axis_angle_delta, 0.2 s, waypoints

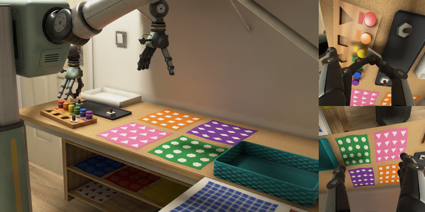R 380 -363 1111, 0 1 -100, 1 100 1, 126, tips 0 -75 145, 23 74 147, 0 74 147, -23 74 147. L 415 214 893, 0 0 -100, 99 13 0, 11, tips 0 16 145, 23 -87 141, 0 -13 146, -23 -86 142. Base. Camera -724 -1275 1373, 75 60 -28, 64 -77 3

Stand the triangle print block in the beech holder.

right position: 0.0 0.0 0.0; rotation: -0.99 -0.15 -0.02 0.1
left position: -2.9 2.4 0.0; rotation: 0.04 0.13 -0.99 2.6; gripper: 0.0; thumb: 0.0 -0.8 -0.3; index: 0.0 -0.1 0.0; middle: 0.0 1.1 -0.4; ring: 0.0 0.0 0.0
